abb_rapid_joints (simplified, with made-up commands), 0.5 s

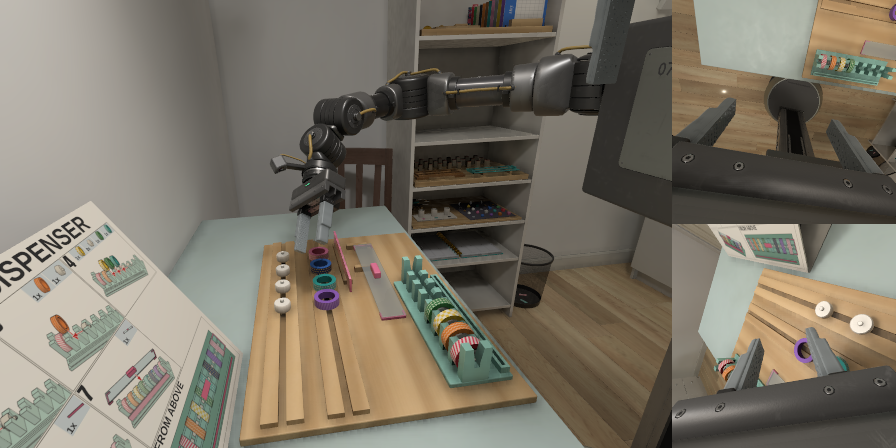R joints 87 41 -94 87 -40 23 -72, 626 -148 133, 16 75 -64, 64 -58 -51, 52. L joints 157 25 -117 123 -60 53 -173, 365 174 391, 0 0 -100, 0 -100 0, 110. Torso joints 703. Camera 607 422 389, -4 -93 -37, -100 6 -4
T_ROB_R: MoveAbsJ [86.7,41.3,-93.9,86.9,-39.5,22.8,-71.9], v10, fine, tool0;
T_ROB_R: g_MoveTo 51.7;
T_ROB_L: MoveAbsJ [157.4,25.2,-116.5,122.6,-60.2,53.1,-172.6], v10, fine, tool0;
T_ROB_L: g_MoveTo 110.0;
Set_torso [703.3];

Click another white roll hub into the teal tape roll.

T_ROB_R: MoveAbsJ [87.0,31.4,-109.8,57.4,-26.7,50.6,-121.9], v300, fine, tool0;
T_ROB_L: MoveAbsJ [157.5,25.2,-116.5,122.5,-60.2,53.3,-172.6], v10, fine, tool0;
